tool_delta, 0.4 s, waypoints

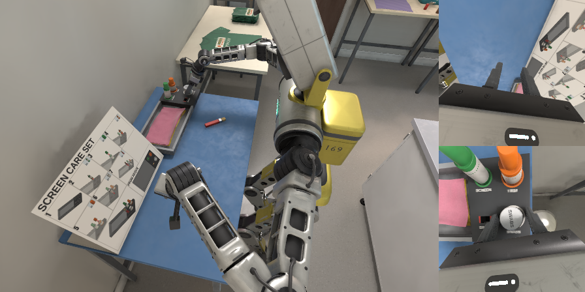R -167 787 1050, -47 88 2, 4 0 100, 58. L -126 630 322, -24 93 26, -93 -30 21, 40. Base. Camera 839, 0 77 64, 100 0 0

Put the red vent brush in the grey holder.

R501500498500500500500 L499500500499500500501 B500500500
